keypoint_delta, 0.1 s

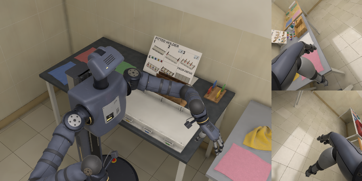R -46 1017 480, 0 100 0, 78 0 -62, 96, tips 15 -12 123, 21 106 124, 4 106 125, -13 107 122, -28 104 102. L 373 1057 803, 0 100 0, -78 0 62, 96, tips 15 12 123, 21 -106 124, 4 -106 125, -13 -107 122, -28 -104 102. Base. Camera 1336, 2 66 75, 100 -2 0

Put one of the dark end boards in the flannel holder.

R500500500499500501499499501 L500500500 B553500501
